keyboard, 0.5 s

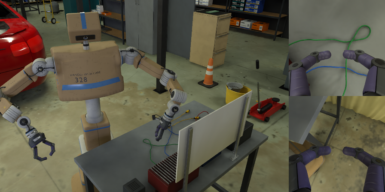R -527 953 1054, 53 79 -31, -50 0 -86, 22, tips 0 -19 130, 0 19 131. L 64 965 1235, -43 90 -9, -3 8 100, 22, tips 0 20 130, 0 -19 131. Base. Camera 1054, 0 48 88, 100 1 0

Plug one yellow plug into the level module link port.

L> a7 r1 w53 i4 e11 j4
